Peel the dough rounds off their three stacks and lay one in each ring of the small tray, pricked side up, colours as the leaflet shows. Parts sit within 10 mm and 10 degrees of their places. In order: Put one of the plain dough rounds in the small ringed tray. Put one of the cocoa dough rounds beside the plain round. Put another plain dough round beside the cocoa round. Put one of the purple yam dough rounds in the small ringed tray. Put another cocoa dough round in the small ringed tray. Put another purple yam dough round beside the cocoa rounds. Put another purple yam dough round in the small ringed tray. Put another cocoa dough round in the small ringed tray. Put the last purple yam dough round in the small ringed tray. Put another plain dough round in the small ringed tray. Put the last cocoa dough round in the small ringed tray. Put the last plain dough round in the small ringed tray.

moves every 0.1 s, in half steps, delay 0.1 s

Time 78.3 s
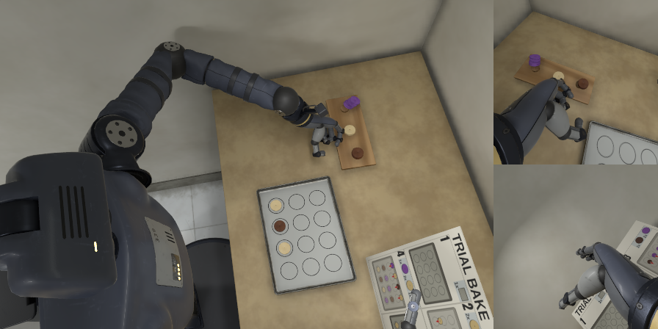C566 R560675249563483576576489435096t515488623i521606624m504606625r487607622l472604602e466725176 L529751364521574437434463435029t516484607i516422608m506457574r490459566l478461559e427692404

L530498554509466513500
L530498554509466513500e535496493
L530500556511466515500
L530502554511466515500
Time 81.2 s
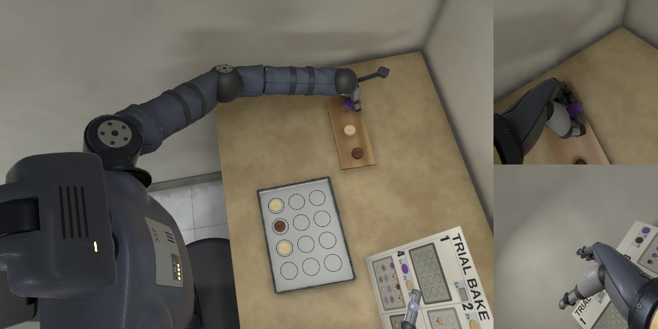C566 R560675249563483576576489435096t515488623i521606624m504606625r487607622l472604602e466725176 L552764408529593478503476403016t517477607i518434608m506457574r490459566l478461559e460695386

L502496502t500499498i500502498m500500498r500500499l501500499
L504490502t500497498i500503498m500500497r500500497l501500498
L504482502l501500497e501486508
L502474502m500500498r500500497
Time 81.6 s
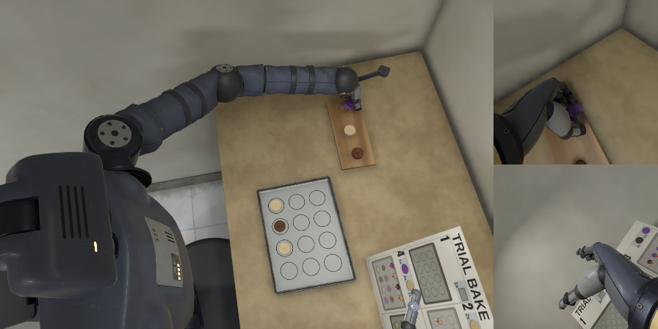C566 R560675249563483576576489435096t515488623i521606624m504606625r487607622l472604602e467726176 L553762408529593478503476403015t517476606i517434608m506457571r490459564l479461558e461694386

L502472502m500500498
L500478498
L500488500
L500494500
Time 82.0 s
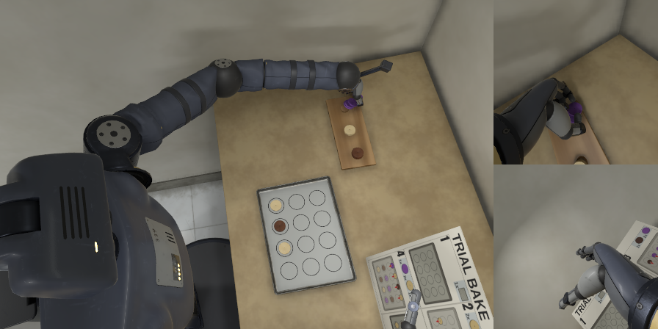C566 R560675249563483576576489435096t515488623i521606624m504606625r487607622l472604602e467726176 L553758408529593478503476403014t517475606i517434608m506457569r490459562l479461556e460692388

hold
L500500500
L498500498
L495498490
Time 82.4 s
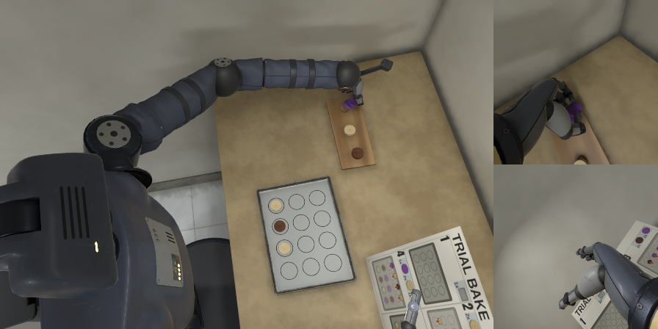C566 R560675249563483576576489435096t515488623i521606624m504606625r487607622l472604602e467726176 L553757408529593478503476403014t517475606i517434608m506457569r490459562l479461556e460692388

L490494479
L483494465498504498500
L478494450494510494500
L474494446491520489500
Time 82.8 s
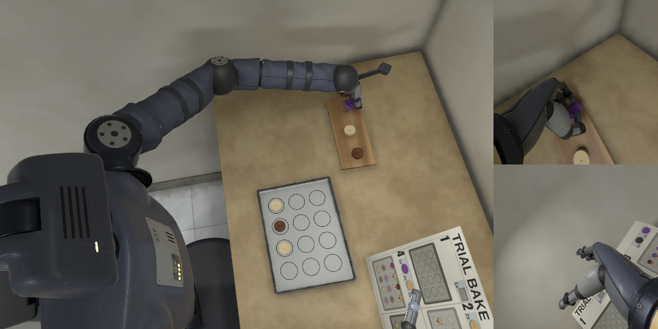C566 R560675249562483576576489435096t515488623i521606624m504606625r487607622l472604602e467726176 L550756402529593476500475403014t517475606i517434608m506457569r490459562l479461556e455693392

L474494444487528487500
L472496444485530487500
L472498444487530487500
L474498444487532487500t499500500i501503499l500499499e454496523
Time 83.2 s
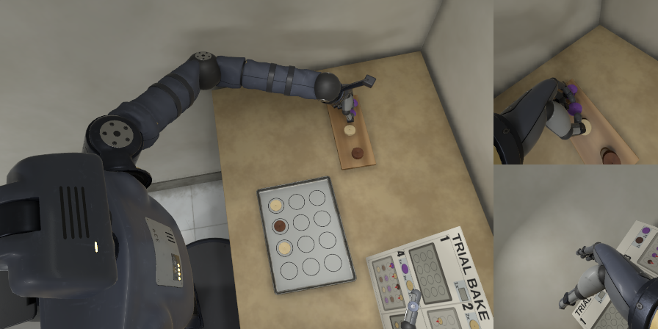C566 R560675249562483576576489435096t515488623i521606624m504606625r487607622l472604602e467726176 L544755389532587462479468408014t517475606i517434608m506457569r490459562l479461556e443694398

L474498442487532487500
L474498442489532487500
L472500440489534487500
L472498440489534487500
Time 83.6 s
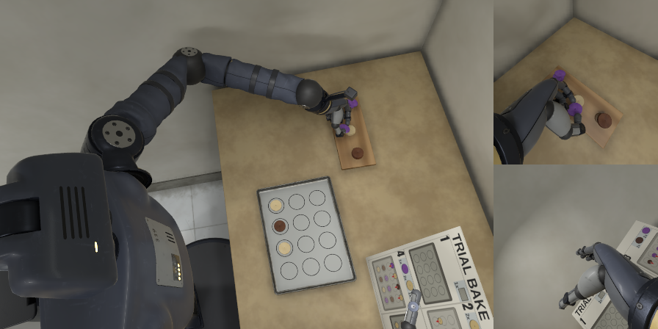C566 R560675249562483576576489435096t515488623i521606624m504606625r487607622l472604602e467726176 L539754376529580448454464419014t517475606i518435608m506457569r490459561l479460555e435694401

L472498440491532487500
L472500440491532487500
L472500440493534487500
L472500440493534487500
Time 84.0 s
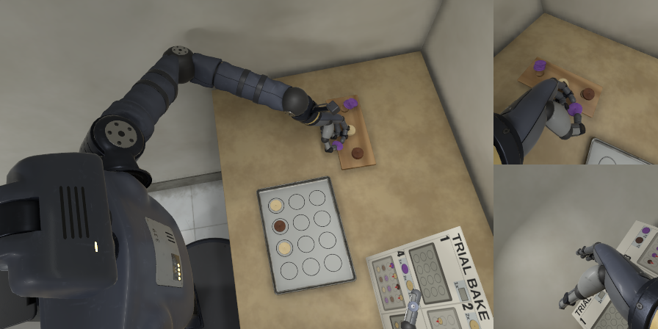C566 R560675249562483576576489435096t515488623i521606624m504606625r487607622l472604602e467726176 L533754363523575437434464434014t517475607i518435608m506457569r490459561l479460555e430694402

L473500438495534490500
L473502438495534490500e496496502
L473500438497534488500e500496502
L473500438497534488500
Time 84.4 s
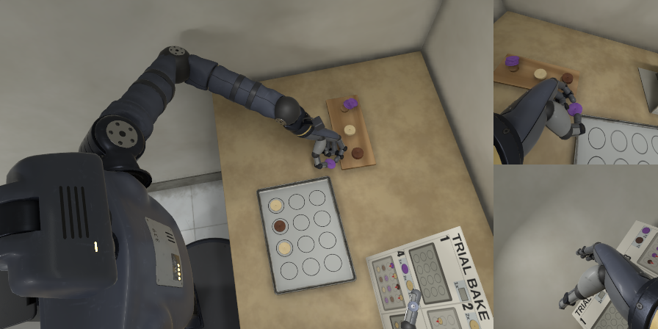C566 R560675249562483576576489435096t515488623i521606624m504606625r487607622l472604602e467726176 L527754349512570430417469454014t517475607i518435608m506457569r490459561l479460555e428694403

L471502436497536490500
L471500436499536490500
L473500436501534490500
L473502436501534488500
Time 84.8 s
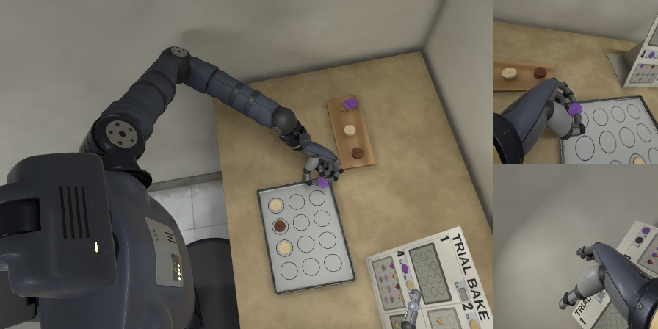C566 R560675249563483576576489435096t515488623i521606624m504606625r487607622l472604602e467726176 L519754334497569428404477482014t517475607i518435608m506457569r490459561l479460555e429696402

L471502436501534488500
L471504436503534490500
L471504436503534490500
L473504436503534488500
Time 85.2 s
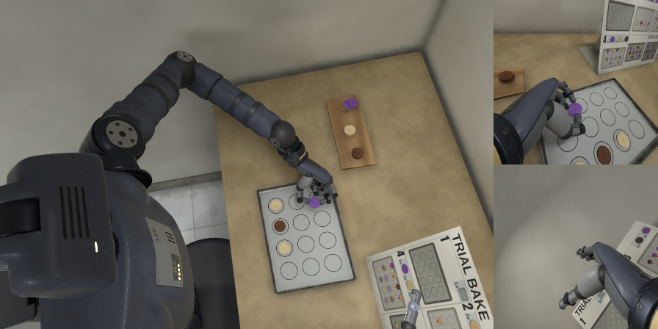C566 R560675249563483576576489435096t515488623i521606624m504606625r487607622l472604602e467726176 L513755321486571431401484504014t517475607i518435608m506457569r490459561l479460555e432698400

L473504436505534488500
L471504436505534488500
L471506438505534488500e531508482
L471508438507534488500
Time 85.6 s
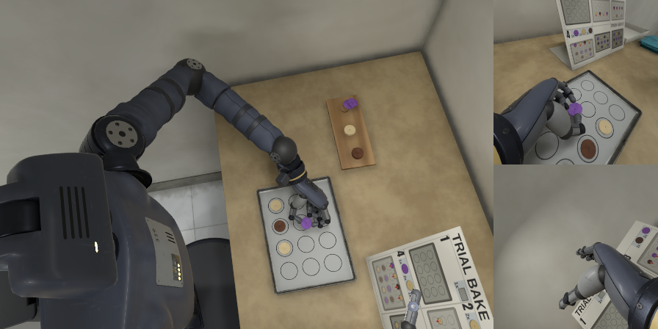C566 R560675249563483576576489435096t515488623i521606624m504606625r487607622l472604602e467726176 L507756307475575438405493529014t517475607i518435608m506457569r490459561l479460555e437702396

L475506438507532488500
L475508438507532488500
L474512442507530488500
L472516442505518492500
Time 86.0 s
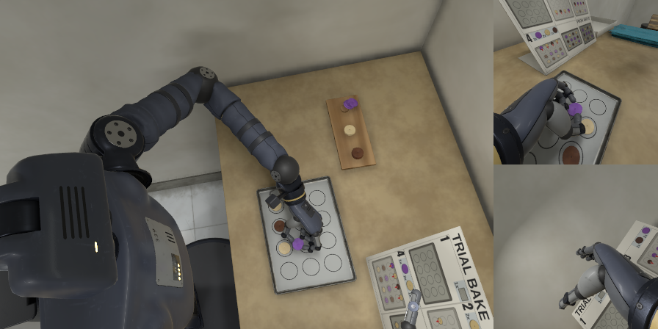C566 R560675249563483576576489435096t515488623i521606624m504606625r487607622l472604602e467726176 L500758292467581451416499554014t517475607i518435608m506457569r490459561l479460555e446705389

L472522442
L477526452t501499499i500502499
L484528469500500500500
L491524483
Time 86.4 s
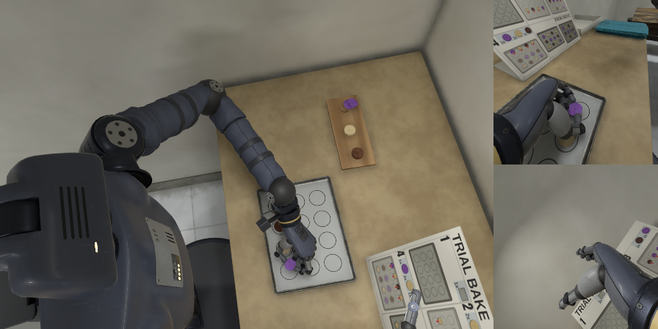C566 R560675249563483576576489435096t515488623i521606624m504606625r487607622l472604602e467726176 L494763281467582454419500559014t517475606i518435608m506457569r490459561l479460555e448711384

L496518494
L500510498
hold
hold
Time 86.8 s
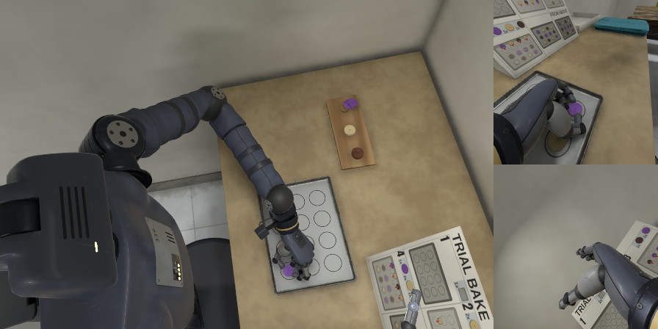C566 R560675249563483576576489435096t515488623i521606624m504606625r487607622l472604602e467726176 L494766280467582454419500559014t518475606i518435608m506457569r490459561l479460555e448712382

hold
Lt500499500i500501500
Lt500501500i500501500
Lt500502500i500498500
Lt500503501i500497500
Lt499506500i499490500m500500501r500500501l500500501
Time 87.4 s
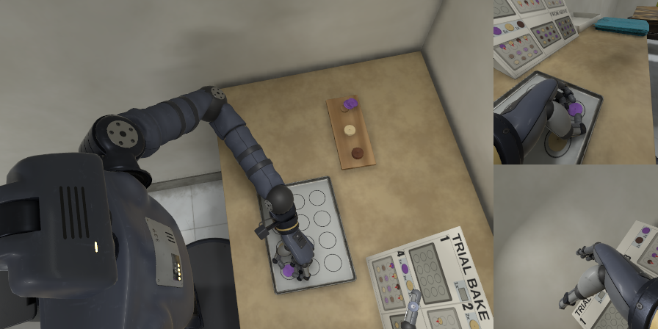C566 R560675249563483576576489435096t515488623i521606624m504606625r487607622l472604602e467726176 L494766280467582454419500559016t518477606i518434608m506457569r490459561l479460555e448712382

Lt498507501i498489500m500500503r500500502l500501502
Lt499505500m500500504l500501503
Lt499502500r500500502
Lm500500502r500500502
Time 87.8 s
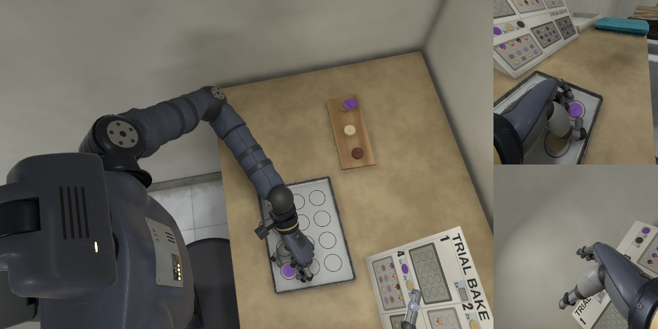C566 R560675249563483576576489435096t515488623i521606624m504606625r487607622l472604602e467726176 L494767280467582454419500559029t516484607i516423608m506457573r490459564l478461558e448712382

Lr500500502l501500501
L502494502
L504482506
L511474519498496502500l500500501
L520474534494488504500
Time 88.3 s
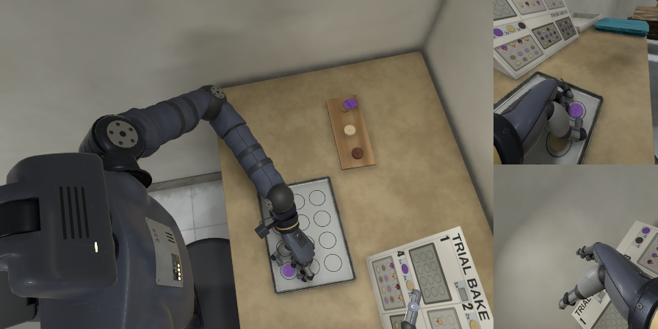C566 R560675249563483576576489435096t515488623i521606624m504606625r487607622l472604602e467726176 L494765280467582454419500559029t516484607i516423608m506457574r490459565l479461559e448711383

L529476546488478503500
L534478555486472505500
L536484561485468507500
L539488563485466507500
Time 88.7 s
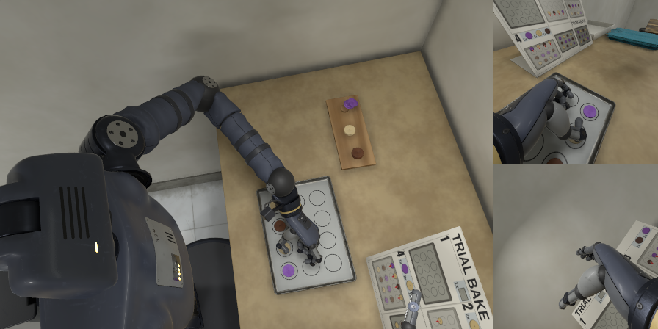C566 R560675249562483576576489435096t515488623i521606624m504606625r487607622l472604602e467726176 L501759291473577442410502543029t516484607i516423608m506457574r490459566l479461560e440708391

L539490565488466505500
L541490565492464503500e470486522
L541492567494464504500
L541492567496464504500
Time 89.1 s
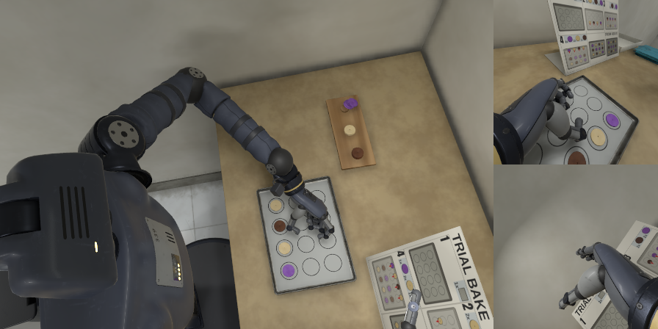C566 R560675249562483576576489435096t515488623i521606624m504606625r487607622l472604602e467726176 L511756305488571430402501518029t516484607i516423608m506457574r490459566l479461560e433705395

L541496567500464506500
L541496569502464506500
L543496567504464504500
L543498567508462503500
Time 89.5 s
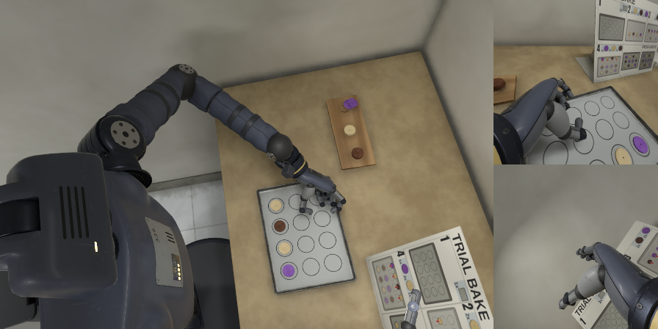C566 R560675249562483576576489435096t515488623i521606624m504606625r487607622l472604602e467726176 L521755320505570429401497490029t516484607i516423608m506457574r490459566l479461560e428706396

L541498565510464503500
L539496563512464505500
L540498561514466505500
L540500561516466505500
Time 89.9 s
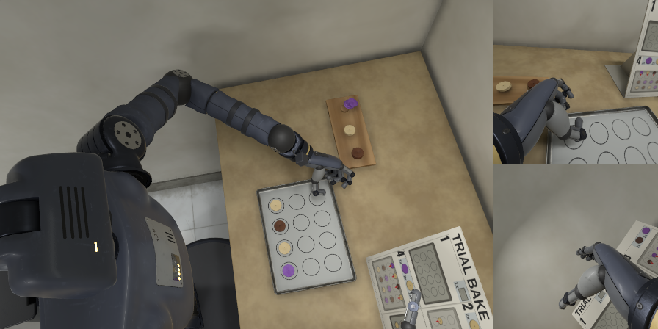C566 R560675249562483576576489435096t515488623i521606624m504606625r487607622l472604602e467726176 L530754335521575438407496463029t516484607i516423608m506457574r490459566l479461560e426710393

L538500559518468505500
L536498557518468505500
L536498555518472505500
L534502553516476505500e531500490
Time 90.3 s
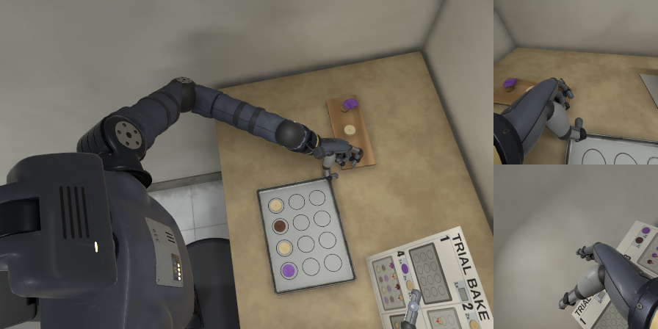C566 R560675249563483576576489435096t515488623i521606624m504606625r487607622l472604602e467726176 L539755349531583454419498442029t516484607i516423608m506457574r490459566l479461560e430713390

L533502547510484503500
L529502544
L521504536
L514506525502500500500
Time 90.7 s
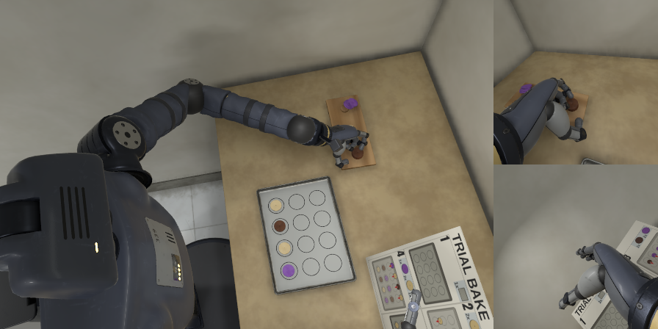C566 R560675249563483576576489435096t515488623i521606624m504606625r487607622l472604602e467726176 L546755360533586462425500434029t516484607i516423608m506457574r490459566l479461560e435712390

L507506513
hold
hold
hold
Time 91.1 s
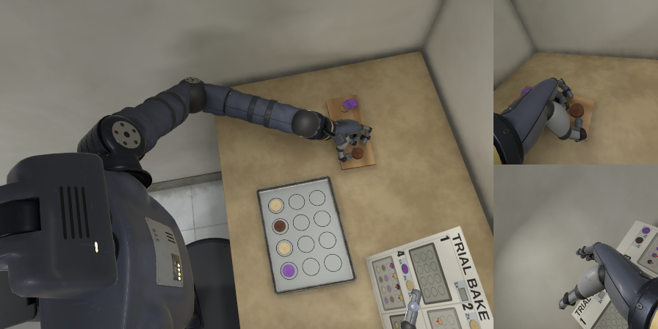C566 R560675249563483576576489435096t515488623i521606624m504606625r487607622l472604602e467726176 L547756362533587462425500434029t516484607i516423608m506457574r490459566l479461560e435712390

hold
L506512500498500500500t501495500i501505500
L510522499496500498500
L508522499496500498500t501495500i501505500
L504518500496500498500i500505500
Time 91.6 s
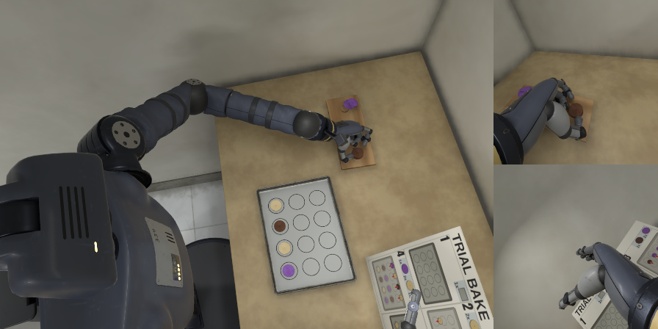C566 R560675249563483576576489435096t515488623i521606624m504606625r487607622l472604602e467726176 L548759362534586461424500434023t516480607i517426608m506457574r490459566l479461560e436713388

L500510500498500498500i500505500
L500504500t500499499i501505500
Lt500497499i501505500
Lt500496500i500505500
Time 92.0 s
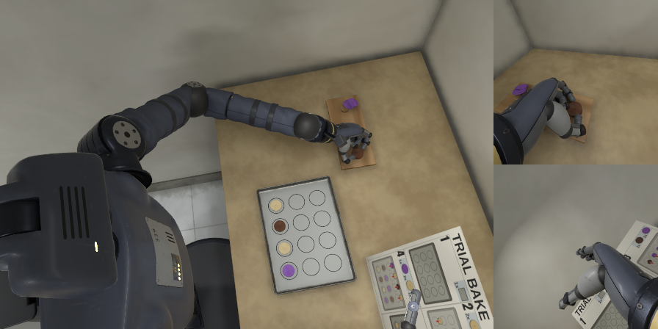C566 R560675249563483576576489435096t515488623i521606624m504606625r487607622l472604602e467726176 L549761362535585460424500434017t517477606i517433608m506457574r490459566l479461560e436714388

Lt500500499i500501500
Lt500499499i500502498m500500498r500500499l500500498
L498496502m500500497r500500497
L498488500t500497500i500503499l501500497
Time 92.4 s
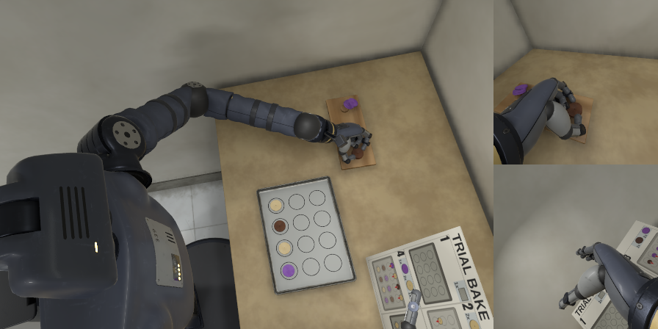C566 R560675249563483576576489435096t515488623i521606624m504606625r487607622l472604602e467726176 L549761362535585460424500434016t517477606i517434608m506457573r490459565l478461559e436714388

L500480500m500500498r500500497
L502474500m500500498l500499498
L500474500
L498476500
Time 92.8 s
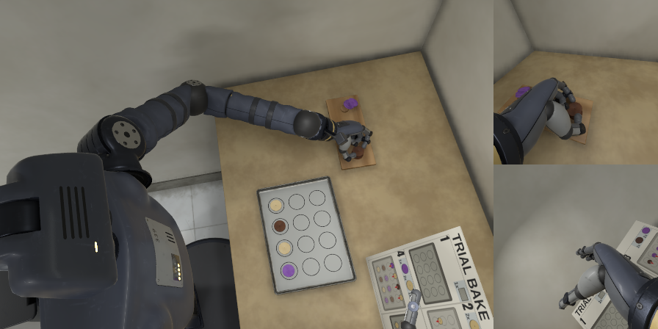C566 R560675249563483576576489435096t515488623i521606624m504606625r487607622l472604602e467726176 L549757362535585460425500434015t517475607i517434608m506457570r490459562l479460556e436712389

L500486500
hold
L500500500
hold
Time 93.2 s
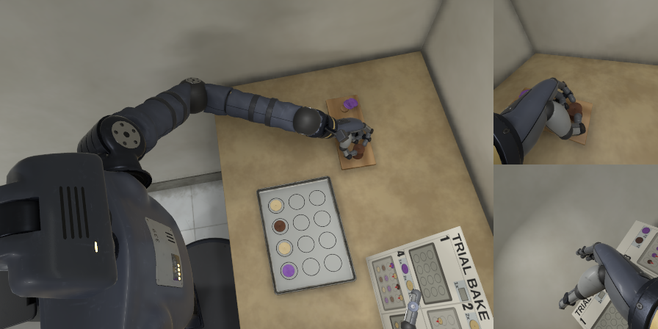C566 R560675249563483576576489435096t515488623i521606624m504606625r487607622l472604602e467726176 L549754362535585460425500434014t517475607i517434608m506457569r490459561l478460556e436712389

L498500500
L490498493
L481496487498500498500
L466496475492502493500
L451500464487506489500e449502512
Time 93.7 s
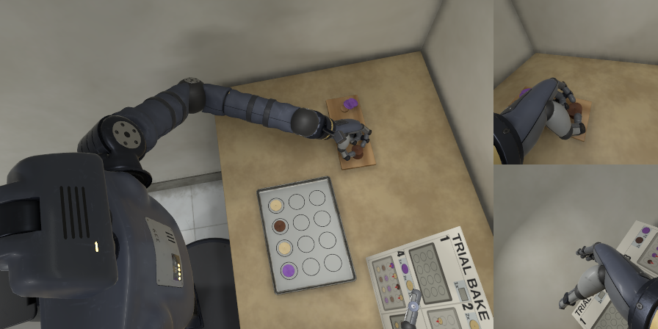C566 R560675249562483576576489435096t515488623i521606624m504606625r487607622l472604602e467726176 L546754360536584459424500435014t517475607i517434608m506457569r490459561l478460556e432713390

L435502453485510487500
L424504444485512489500
L418506440492512493500
L418508440502512500500
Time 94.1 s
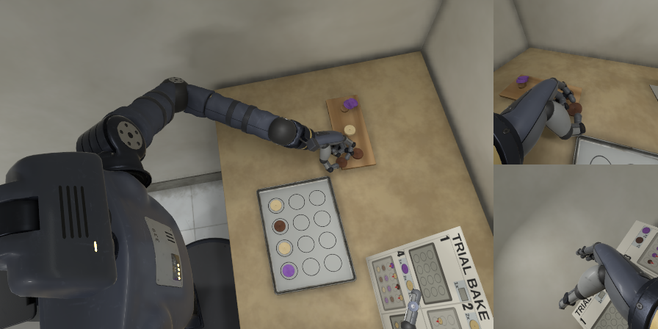C566 R560675249562483576576489436096t515488623i521606624m504606625r487607622l472604602e466725176 L531754349539576448420500440014t517475607i517435608m506457569r490459561l478460556e417714392

L420512440512512507500e466500503
L424514442521512514500
L433518451525510516500
L447518460525508518500
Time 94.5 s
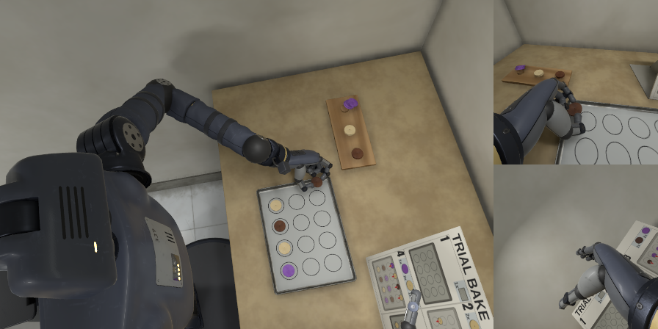C566 R560675249563483576576489435096t515488623i521606624m504606625r487607622l472604602e467726176 L514757336530584454415501447014t517475607i517435608m506457569r490459561l478460556e412715391

L460518469523508516500
L472518476519506513500
L477526482511502509500
L481530485
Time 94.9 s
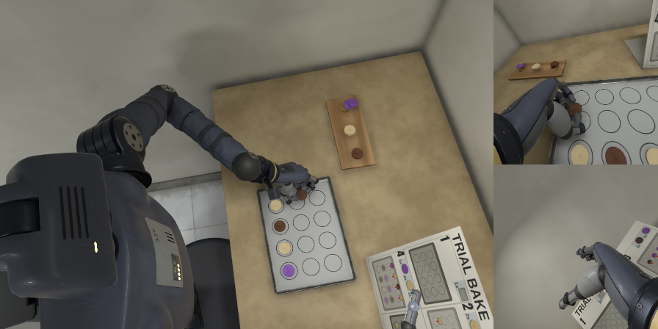C566 R560675249563483576576489435096t515488623i521606624m504606625r487607622l472604602e467726176 L505761330519592467413500451014t517475607i517435608m506457569r490459561l478460556e413718388

L487526491
L494518496500502500500
L500510500
L500504500
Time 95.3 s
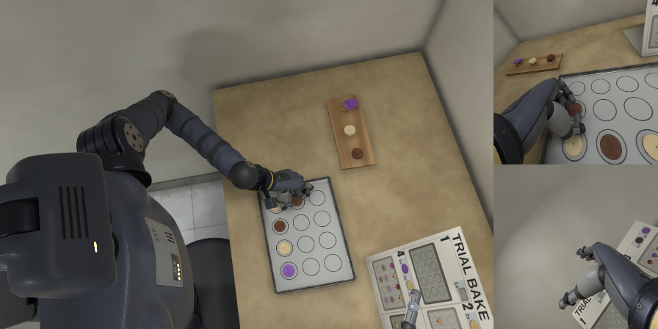C566 R560675249562483576576489435096t515488623i521606624m504606625r487607622l472604602e467726176 L503766329518593468412500452014t517475607i517435608m506457569r490459561l478460556e412720387

hold
hold
hold
Lt500500499i500501500
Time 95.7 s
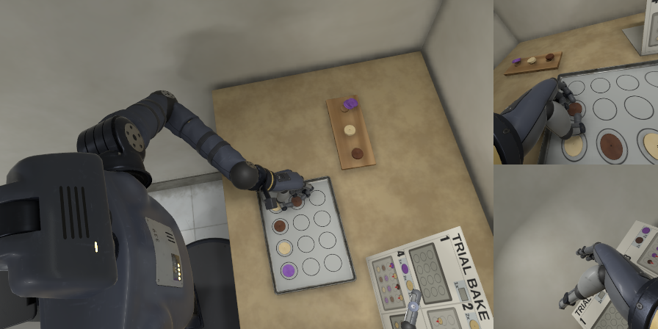C566 R560675249562483576576489435096t515488623i521606624m504606625r487607622l472604602e467726176 L503767329518593468412500452014t517475607i517435608m506457569r490459561l478460556e412720387

Lt500501500i500499500
Lt500502500i500498500
Lt500504501i500496500
Lt497509502i498488500m500500502r500500502l500500502
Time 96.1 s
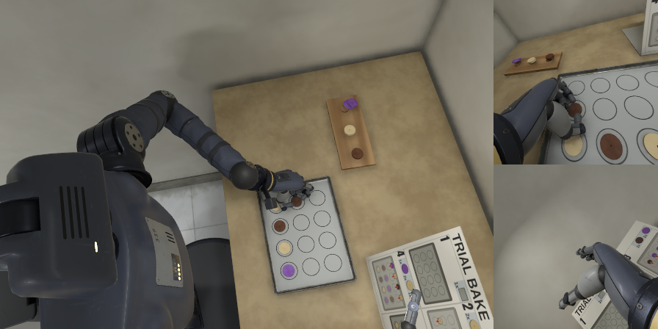C566 R560675249563483576576489435096t515488623i521606624m504606625r487607622l472604602e467726176 L503767329518593467412500452016t517476607i517433608m506457569r490459561l478460556e412720387

Lt497511502m500500504l501501503
Lt499505499i499493499r500500502
Lr500500502l500500501
Lt501498499m500500501r500500502l500500501
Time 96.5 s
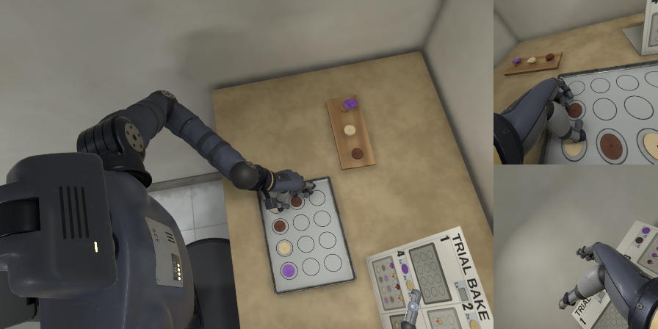C566 R560675249563483576576489435096t515488623i521606624m504606625r487607622l472604602e467726176 L503767329518593467412500452031t515486608i516422608m506457573r490459564l479461558e412720387

L500498500
L502488502r500500501
L505476508500498500500
L512470521494492500500
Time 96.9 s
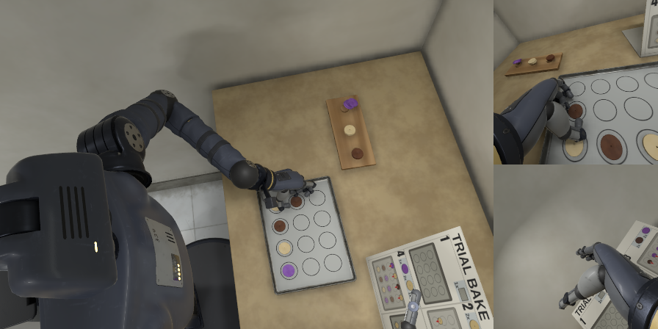C566 R560675249563483576576489435096t515488623i521606624m504606625r487607622l472604602e467726176 L503764329518593468413500451030t516484607i516422607m506457574r490460566l479461559e412719388

L520468534488486497500e503478520
L528470548482480497500
L536476559478476496500
L539484565478474498500
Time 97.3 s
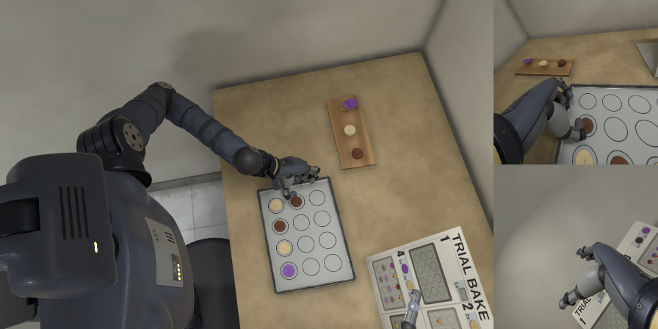C566 R560675249562483576576489435096t515488623i521606624m504606625r487607622l472604602e467726176 L508758337524589461419496442030t516484607i516422607m506457574r490460566l479461559e412716391

L541488567480472499500
L543488571482468501500
L545490574484468503500
L547492576488468505500
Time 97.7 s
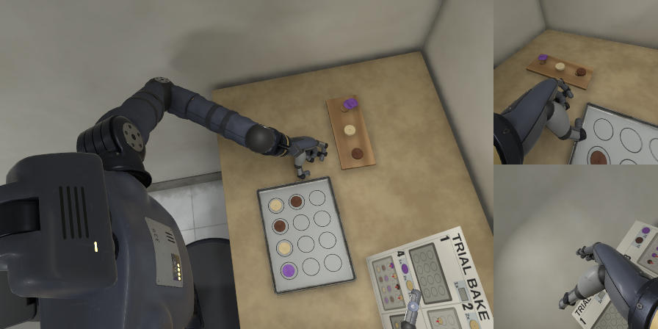C566 R560675249563483576576489435096t515488623i521606624m504606625r487607622l472604602e467726176 L519755354535582454436485425030t516484607i516422607m506457574r490460566l479461559e413713393

L547494576490466505500
L547496576493466508500e538500497
L547498576495468512500
L547498576499468514500
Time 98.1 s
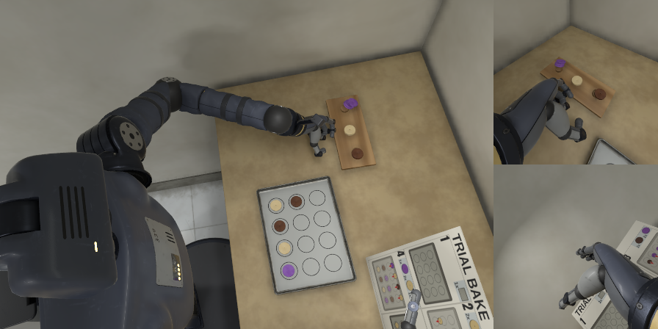C566 R560675249563483576576489435096t515488623i521606624m504606625r487607622l472604602e467726176 L530754371541581458458476413030t516484607i516422607m506457574r490460566l479461559e422713392

L545498572501468516500
L543500569503470518500
L543500567504470520500
L541502565506472521500
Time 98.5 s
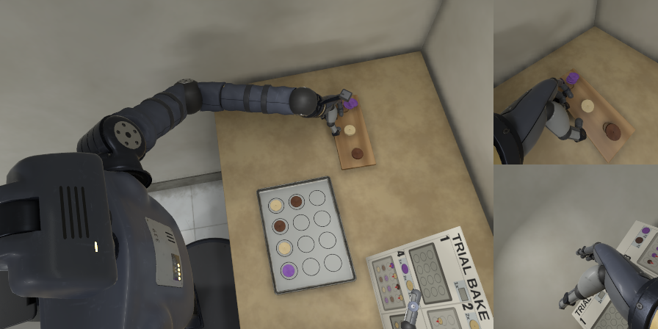C566 R560675249563483576576489435096t515488623i521606624m504606625r487607622l472604602e467726176 L538754386539586467480473406030t516484607i516422607m506457574r490460566l479461559e432713390

L539502563506474521500
L536504557507478519500
L532506551507484515500
L529510546
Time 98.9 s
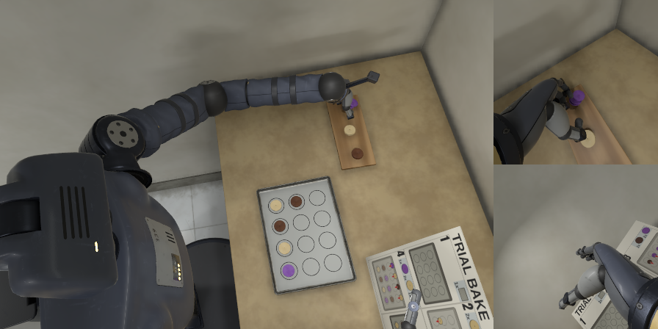C566 R560675249563483576576489435096t515488623i521606624m504606625r487607622l472604602e467726176 L547756400530593477502476403030t516484607i516422607m506457574r490460566l479461559e452708383

L523512538502496500500
L514514525
L507512513
L502506506
